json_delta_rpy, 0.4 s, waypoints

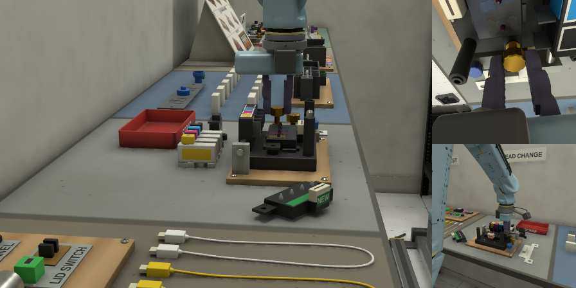R 436 -34 926, 0 0 -100, 100 7 0, 20. Base. Camera 406 961 1141, 13 -95 -27, -99 -14 -1

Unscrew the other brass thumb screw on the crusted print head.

{"arm": {"position": {"x": -1.7, "y": 8.8, "z": 0.0}, "rotation": {"roll": 0.1, "pitch": 0.0, "yaw": -41.0}, "grip": 0.49}, "base": {"forward": 0.0, "left": -0.2, "turn_left": 0.0}}
